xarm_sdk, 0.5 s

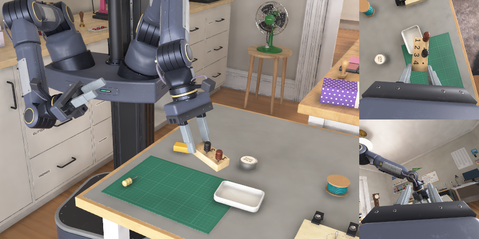R 529 234 1011, 6 86 51, 97 8 -24, 45. L 517 505 899, 11 35 -93, 86 -51 -9, 39. Camera 1397 751 1376, -86 -29 -41, -33 94 2
right.set_servo_cartesian([529.2, 233.7, 1011.4, -24.8, -55.6, -64.7])
right.set_gripper_position(344)
left.set_servo_cartesian([517.1, 504.9, 899.1, -174.5, -20.6, 57.3])
left.set_gripper_position(301)

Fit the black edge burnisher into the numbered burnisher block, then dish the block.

right.set_servo_cartesian([529.3, 233.5, 1011.7, -24.7, -55.5, -64.7])
left.set_servo_cartesian([530.5, 562.6, 861.7, -178.6, -26.9, 79.5])
left.set_gripper_position(0)
